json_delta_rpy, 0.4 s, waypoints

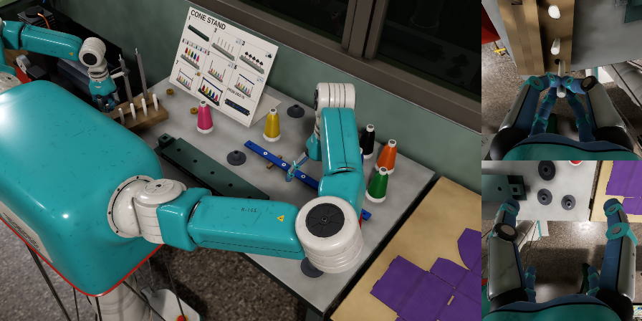R 378 -417 342, -1 0 -100, -72 -69 1, 126, tips 0 -73 123, 72 0 123, 0 72 123, -72 0 123. L 363 374 137, 1 0 -100, 51 -86 0, 5, tips 0 8 122, 9 0 122, 0 -10 123, -10 0 122. Base. Camera -266 -723 1116, 53 44 -72, 63 -77 -1

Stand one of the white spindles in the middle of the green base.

{"right": {"position": {"x": 0.6, "y": -0.1, "z": -0.4}, "index": {"index_x": -0.1, "index_y": 0.0, "index_z": 0.0}, "middle": {"middle_x": 0.0, "middle_y": -0.1, "middle_z": 0.0}, "ring": {"ring_x": 0.1, "ring_y": 0.0, "ring_z": 0.0}}, "left": {"position": {"x": 28.9, "y": -152.5, "z": 29.3}, "rotation": {"roll": -0.1, "pitch": 0.1, "yaw": 5.2}, "grip": 0.00, "thumb": {"thumb_x": 0.0, "thumb_y": -21.2, "thumb_z": -15.3}, "index": {"index_x": -27.0, "index_y": 0.0, "index_z": -21.0}, "middle": {"middle_x": 0.0, "middle_y": 30.9, "middle_z": -24.2}, "ring": {"ring_x": 28.8, "ring_y": 0.0, "ring_z": -22.8}}}
